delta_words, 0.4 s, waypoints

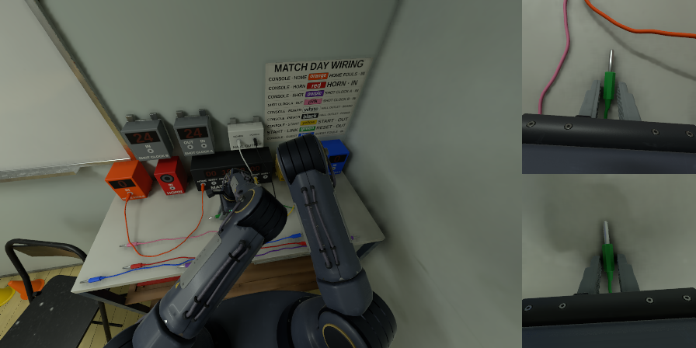R 253 711 497, 41 91 8, 19 0 -98, 21. L -173 711 434, -41 90 -12, -29 0 96, 22. Base. Camera 726, 0 72 69, 100 0 0

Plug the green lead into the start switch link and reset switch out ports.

R down 1 tipaway 0 close 21 L down 1 tipaway 0 close 19 B500500500
